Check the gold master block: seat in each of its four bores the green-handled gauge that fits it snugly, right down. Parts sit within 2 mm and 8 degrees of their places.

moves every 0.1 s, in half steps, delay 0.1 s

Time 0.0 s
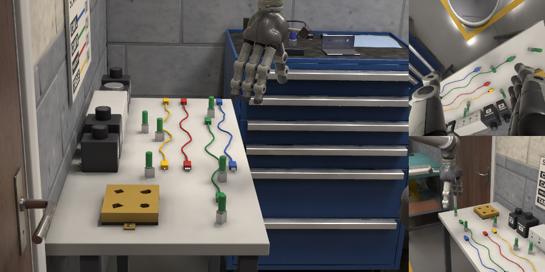C521 R540614641500600500446500416152t500408676i530590678m500590678r470590678e628529600

hold
B504500498
B513500492
B526500485
B538499478
R497502503 B548499471
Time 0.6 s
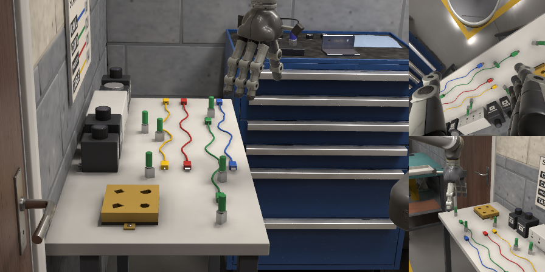C521 R535614649500600500443500418152t500408676i530590678m500590678r470590678e624528604

B555498468
B560498466
B561498466
R501500502 B559498466
B555498468
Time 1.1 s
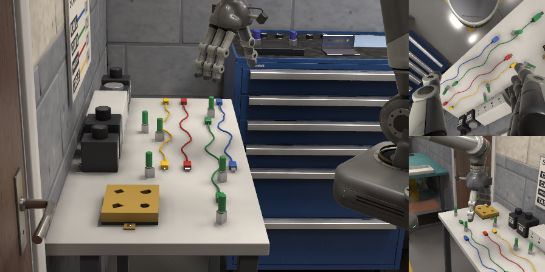C521 R519614684500600500433500426152t500408676i530590678m500590678r470590678e602529626

B548499473
B538499479
R502498495 B526499484
B513500493
hold
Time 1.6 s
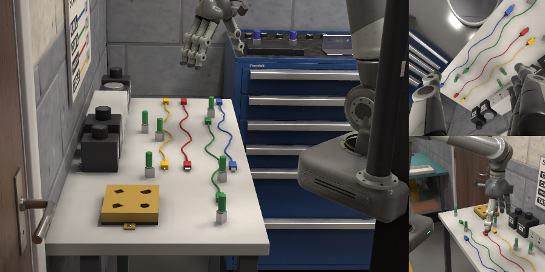C521 R511614708500600500427500432152t500408676i530590678m500590678r470590678e587529646

hold
hold
hold
hold
Rt500501500i500499500m500499500r500499500
R494502501500496500500t500509500i500491500m500491500r500491500
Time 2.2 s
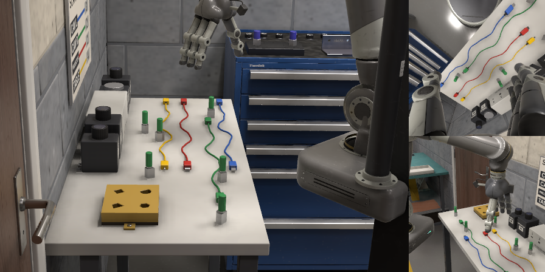C521 R511614708500600500427500432152t500408676i530590678m500590678r470590678e587529647

R486506502500490500500t500512500i500488500m500488500r500488500
R477510501500482500500t500511499i500489499m500489499r500489499
R470514500500476500500t500508499i500490499m500490499r500490499
R460518502500472500500t500507500i500489500m500489500r500489500
R451520503500466500500t500507500i500488500m500488500r500488500
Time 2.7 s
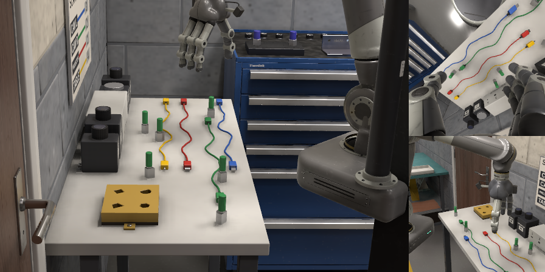C521 R507616708500600500436500423132t500421676i530576678m500576678r470576678e584530649

R447524503500460500500t500507500i500488500m500488500r500488500
R442526501501456502500t500507500i500488500m500488500r500488500
R438526503501456502500t500508499i500488500m500488500r500488500
R439526504501456502500t500508499i500488500m500488500r500488500
R439528504501456502500t500509499i500488500m500488500r500488500
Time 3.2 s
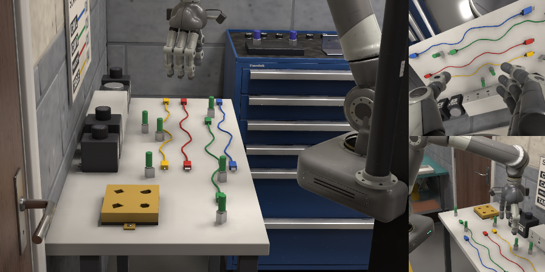C521 R491623709501600500471500404104t500430676i530558678m500558678r470558678e572535657

R440530502501456502500t500510500i500488500m500488500r500488500
R441534504500456500500t500511500i500488500m500488500r500488500
R443536505500456500500t500512500i500488500m500488500r500488500
R445538504501460502500t500511500i500488500m500488500r500488500
R449540502501464502500t500512500i500488500m500488500r500488500
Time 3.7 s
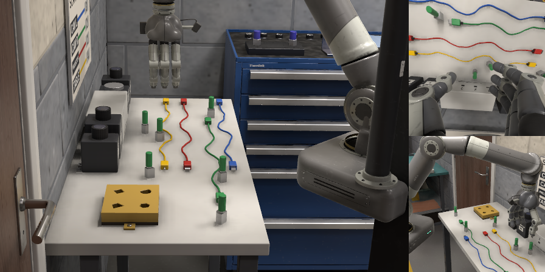C521 R474632710501600500514499401073t500444676i530540678m500540678r470540678e560544665

R457544501501470502500t500512500i500495500m500495500r500495500
R466544502501476502500t500512500i500495500m500495500r500495500
R478538501501482502500t500512500i500497500m500497500r500497500
R487534501501490502500t500512500
R494526501501496502500t500501500i500499500m500499500r500499500
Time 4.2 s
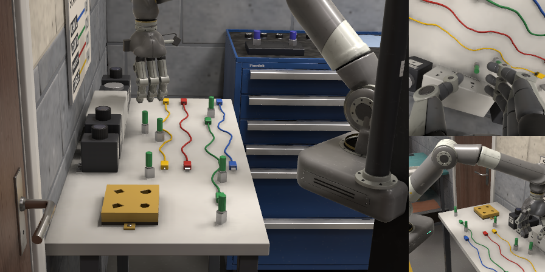C521 R463643710501600500540500408046t500460676i530529678m500529678r470529678e551552670

R498516501t500503499i500497499m500497499r500497499
R500508500t500502500i500500501m500500501r500500501
Rt500505499i500498500m500498500r500498500
Rt500508498i500497499m500497499r500497499
Rt500500501i500500499m500500499r500500499
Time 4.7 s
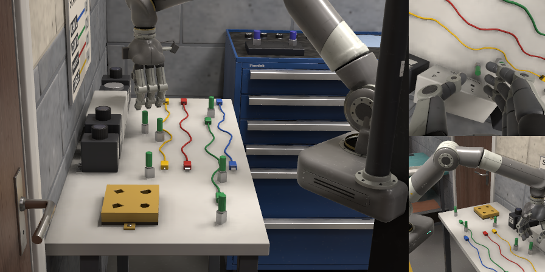C521 R462648710500600500542500409038t500466676i530527678m500527678r470527678e550554671

Rt500502500i500499500m500499500r500499500
Rt500500501i500502501m500502501r500502501
Ri500500501m500500501r500500501
Ri500501500m500501500r500501500
hold
Ri500501500
hold
R499510498
R499522498
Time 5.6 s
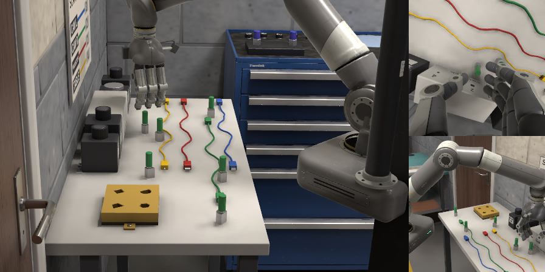C521 R462648710500600500542500409034t500470676i530527678m500527678r470527678e550553671

R499534498
R500540500
R500534500
R500524500
R500512500
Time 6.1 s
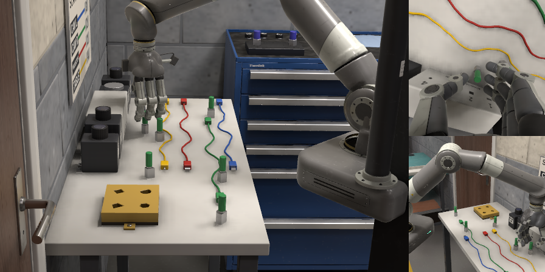C521 R462657710500600500542500409034t500470676i530527678m500527678r470527678e548556673

hold
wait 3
Rt500505501m500496500
Rt500507500m500494498
Rt500507499m500494498
Rt500508499m500494498
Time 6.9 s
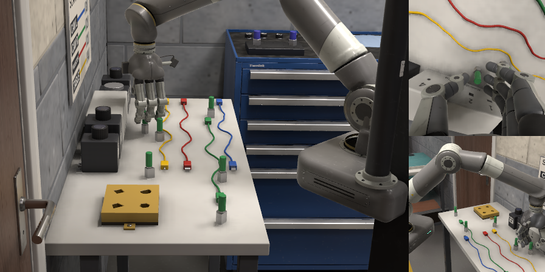C521 R462658710500600500542500409031t500472676i530527678m500526678r470527678e548556673

Rt500508498m500494498
Rt500507499m500495499
Rt500507499m500495499
Rt500507499m500495499
hold
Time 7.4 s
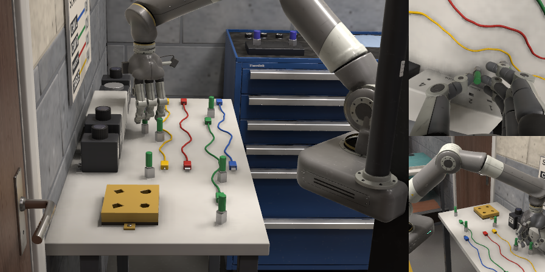C521 R462658710500600500542500409014t500481675i530527678m500518675r470527678e548556673

Rt500506499
Rt500507499
hold
R501498497
R501482497
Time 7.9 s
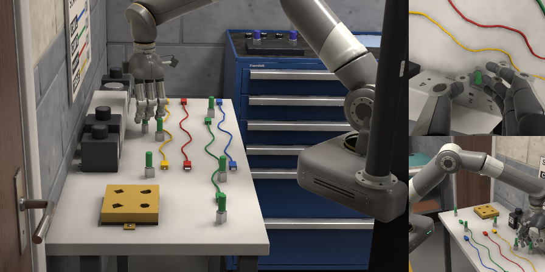C521 R462658710500600500542500409012t500484675i530527678m500519676r470527678e548556673

R499460494
R501430478500506500500
R503412457500514500500
R506418428500524500500
R508436403499534498500
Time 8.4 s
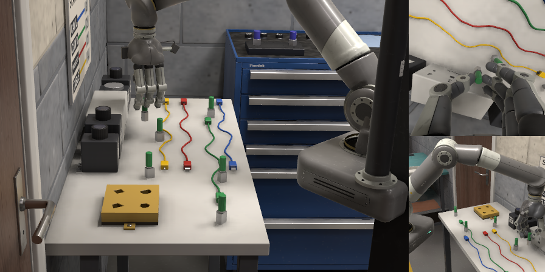C521 R462646706500600500538500408012t500485676i530527678m500520677r470527678e552550668

R509460385499538498500
R509478379499538498500
R511490378499540498500
R509496379500540500500
R511498378498540501500
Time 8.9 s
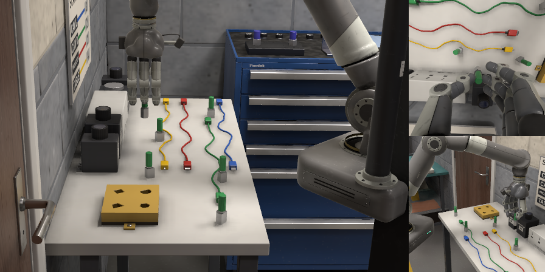C521 R465634673500600501502501400012t500485676i530527678m500520677r470527678e559540652

R510498376497540499500
R511500378499540498500
R510500376500540500500
R508498377498540501500
R509498379497540499500
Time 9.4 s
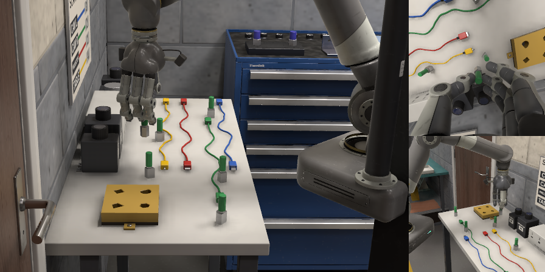C521 R468634642500600501467501406012t500485676i530527678m500520677r470527678e563536640

R509500379499540498500
R510500376500540500500e498500455
R510500376498540501500
R511502378498540501500
R508506388498538501500
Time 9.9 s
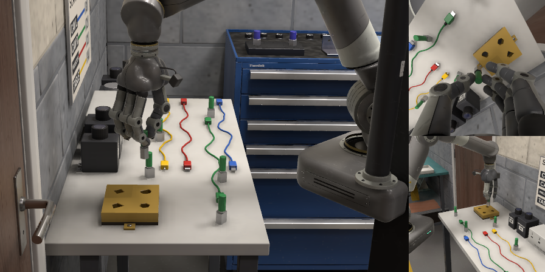C521 R471634604501600500430501428012t500485676i530527678m500520677r470527678e562536628

R509510398498534501500
R506514428498524501500
R504516459500512500500
R500510485
R500502496498502501500
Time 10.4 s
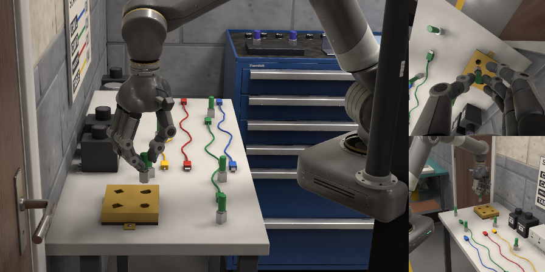C521 R473637581501600501414501449012t500485676i530527678m500520677r470527678e559538620

hold
hold
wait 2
R501498502
hold
hold
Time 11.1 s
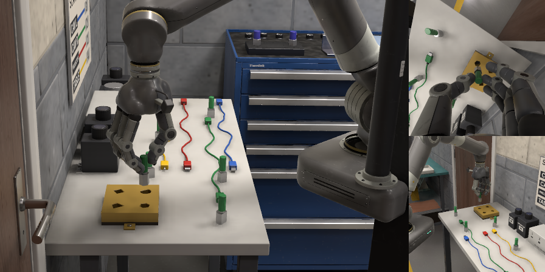C521 R473637580500600500413500450012t500485676i530527678m500520677r470527678e559538620

R501514502
R501532502498498501500
R501548502496498500500
R501552502
R501542502498500501500
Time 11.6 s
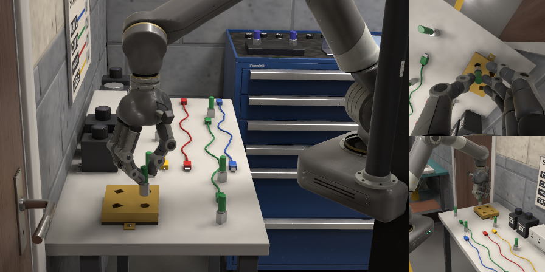C521 R473645581501600498414500449012t500485676i530527678m500520677r470527678e557539620

R501528502
R503522501
R500522500
R500524500
R501522502
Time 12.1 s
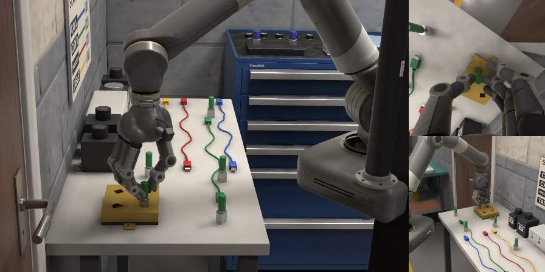C521 R473654581500600498414499449012t500485676i530527678m500520677r470527678e554541620

R501514502
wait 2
Rt500502499m500496499
Rt500499500m500499500
Rt500498500i500502500m500501500r500502500
R500500500t500497500i500503500m500503500r500503500
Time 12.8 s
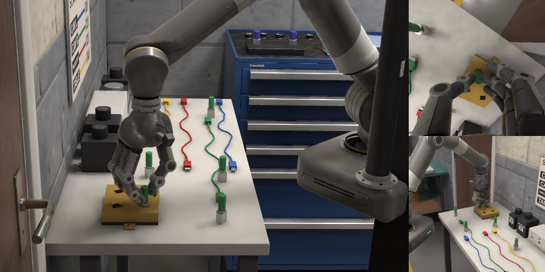C521 R474656581500600497414499449012t500485676i530527678m500520676r470527678e553541620

R500484500t500496500i500505500m500504500r500505500
R504466500t500489500i500506500m500507500r500506500
R519446498500508500500t500488500i500503500m500506501r500503500
R540438496502518499500i500499500m500503501r500499500
R573458493502530499500i500495500m500500501r500496500
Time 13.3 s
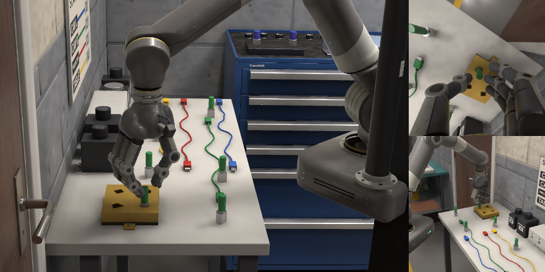C521 R475649581500600497413499451028t500476676i530533678m500527677r470533678e557539621

R600484490502542499500i500495500r500495500
R612498487502548499500i500496500r500496500
R612500487502548499500
R602502489501544497500
R586506492501538497500
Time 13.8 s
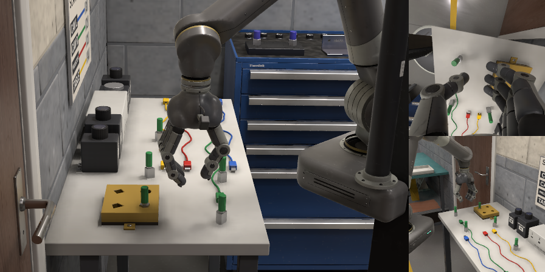C521 R501644578499600499401499489033t500471676i530528678m500527678r470528678e579530622

R554516494501524497500
R527522497501512497500
R508516499
hold
R500500500
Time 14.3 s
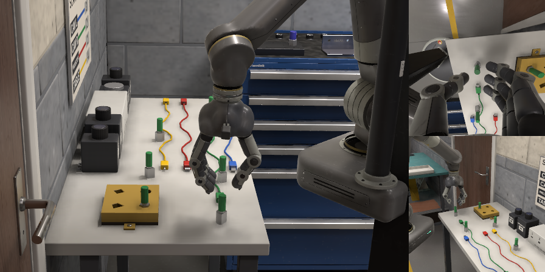C521 R515647577500600500400500509033t500471676i530528678m500527678r470528678e586528623

hold
hold
hold
hold
R500510500
R500522500
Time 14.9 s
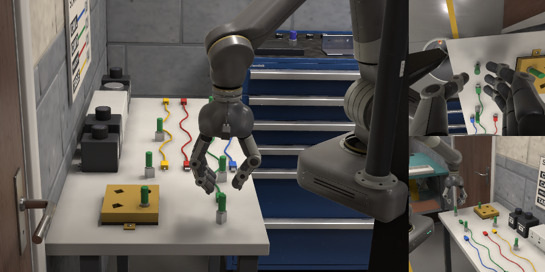C521 R515648577500600500400500509033t500471676i530528678m500527678r470528678e586528623

R499536498
R499542498
R500536500
R500522500
R503510501
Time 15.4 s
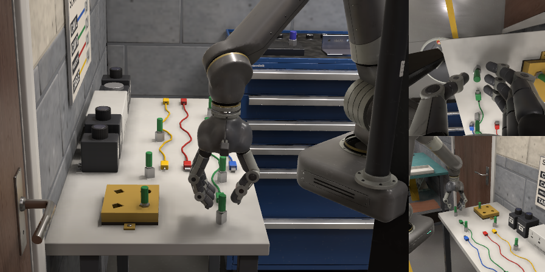C521 R514657576500600500400500509033t500471676i530528678m500527678r470528678e581529621

hold
R500500500
hold
Rt500504501m500497501
Rt500507499m500494498
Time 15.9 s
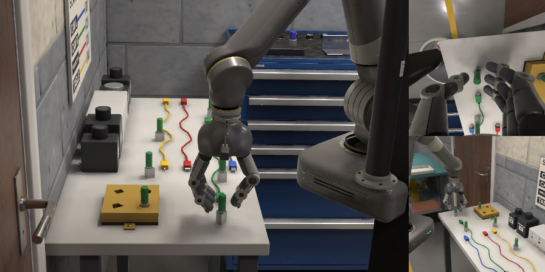C521 R515658576500600500400500509033t500471676i530528678m500527678r470528678e580529621

Rt500508499m500494498
Rt500508498m500494498
Rt500508499m500494498
Rt500507499m500494498
Rt500507499m500495499
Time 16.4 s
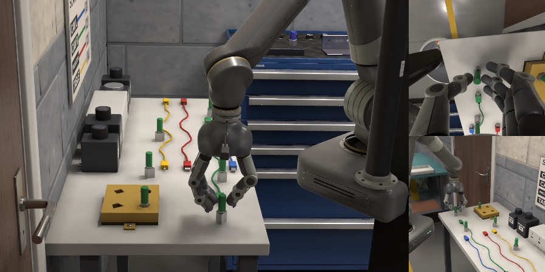C521 R515658576500600500400500509015t500481675i530528678m500519676r470528678e580529621

Rt500507499m500495499
hold
Rt500507499
Rt500507498
Rm500494498
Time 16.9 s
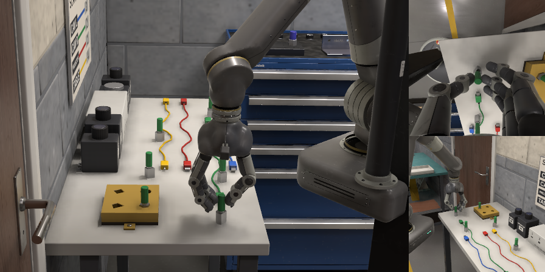C521 R515658576500600500400500509011t500484675i530528678m500519676r470528678e580529621

Rt500506498
R500498500
R500482500500498500500
R496462502500492500500
R486438508500474500500
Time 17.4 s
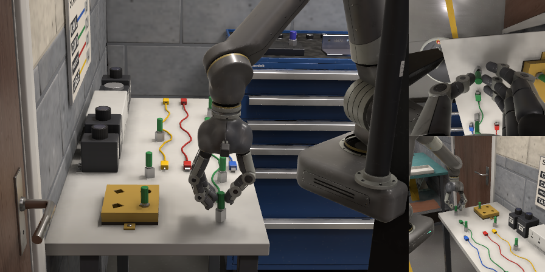C521 R515655576500600500400500508011t500485675i530528678m500520676r470528678e581529621

R475424513500452500500
R466434517500434500500
R460454519500424500500
R457474521502420499500
R457484523502418499500
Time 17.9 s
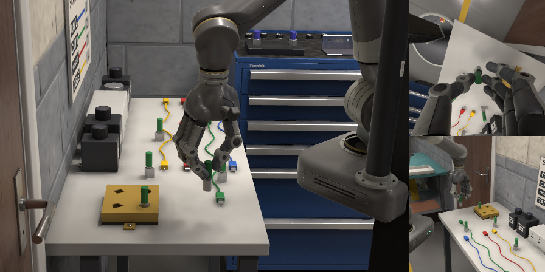C521 R506639581500600499412499453011t500485675i530528678m500520676r470528678e585528624

R457490523500418500500
R457494521500420500500
R459498520500420500500
R459500522500420500500
R459500522501420502500e472508501
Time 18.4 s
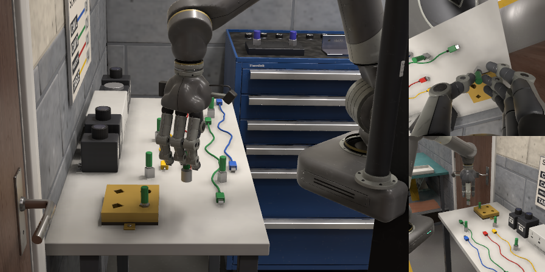C521 R494637586501600500471500404011t500485675i530528678m500520676r470528678e577530625

R459500520501420502500e472510501
R459498520501420502500e470512506
R457498523500420500500e469512509
R459500522500418500500
R459500520501418502500
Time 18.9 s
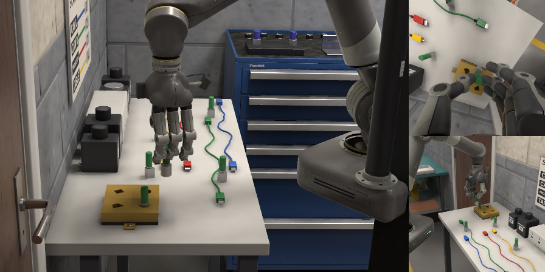C521 R482637592500600500547500412011t500485675i530528678m500520676r470528678e569533627

R459500520501420502500
R460498519500424500500
R468500516500438500500
R479500511501458502500
R492498506501478502500
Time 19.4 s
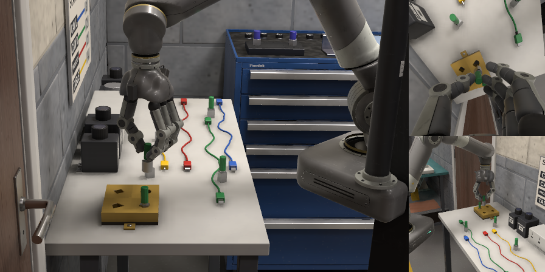C521 R472638597500600500592500461011t500485675i530528678m500520676r470528678e560537631

hold
hold
R500500500
hold
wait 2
R500508500499506498500
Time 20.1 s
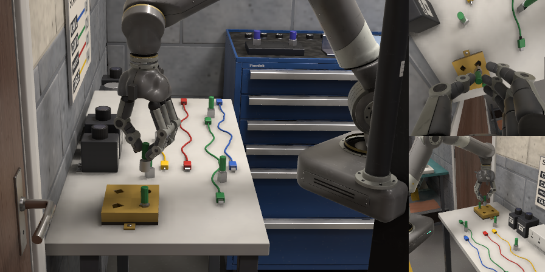C521 R471638598500600500594500467011t500485675i530528678m500520676r470528678e559537631

R498522501498512496500
R499536503496518495500
R499544503496522495500
R499542503498518496500
R500534500499510498500
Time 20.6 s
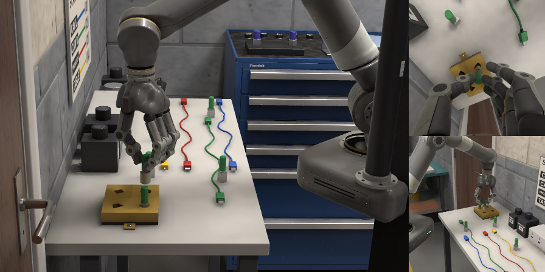C521 R471646598503600498588496453011t500485675i530528678m500520676r470528678e555540632

R502524499
R501516502
R500518500
R500522500
R500522500
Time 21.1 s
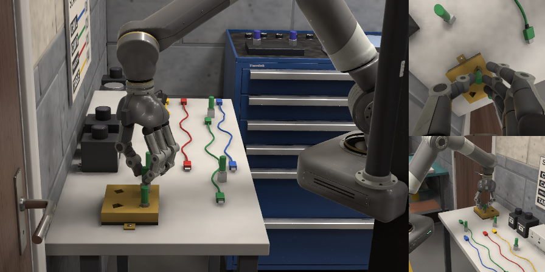C521 R471653598504600498587495451011t500485675i530528678m500520676r470528678e552542632

R501520502
R501512502
hold
R500502500
hold
hold
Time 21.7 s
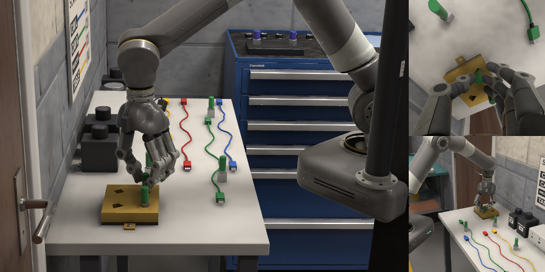C521 R471656598504600498587496451013t500485675i530528678m500521677r470528678e550543632

Rt500502499m500496499
Rt500501500m500499500
Rt500498500i500502500m500501500r500502500
R501500502t500497500i500503500m500503500r500503500
R507486506t500496500i500505500m500504500r500505500
R518470512t500489500i500505500m500507500r500505500
R545464529t500488500i500502500m500505501r500502500
R571468548501498502500i500498500m500502501r500499500
R587478561501498502500t500494501i500495500r500496500
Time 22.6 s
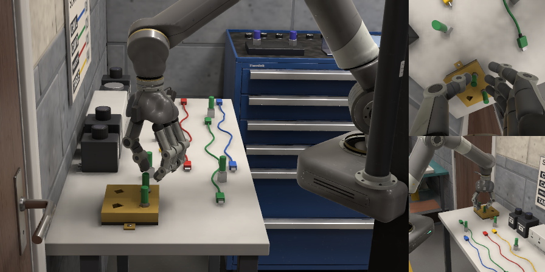C521 R478650603503600498587496451030t500475675i530533678m500528677r470533678e557538633

R596486566501498502500r500495500
R596494567503498501500
R596496567503498501500t500499500
R592498563
R581500557502498499500
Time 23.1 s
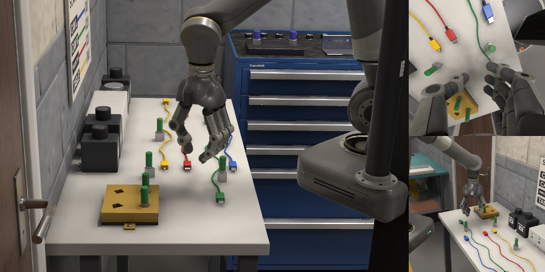C521 R504648621500600499588500453033t500471676i530528678m500527678r470528678e585528633

R559500542
R537500525
R516500513
hold
hold
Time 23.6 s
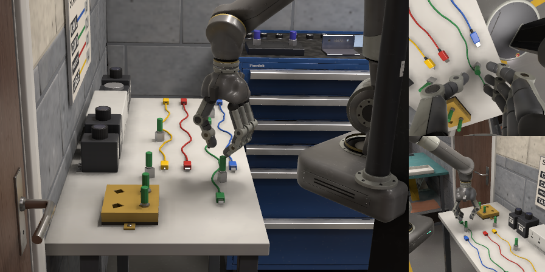C521 R516648630500600500589500454033t500471676i530528678m500527678r470528678e599526630

hold
hold
hold
hold
R500512500
R500524500
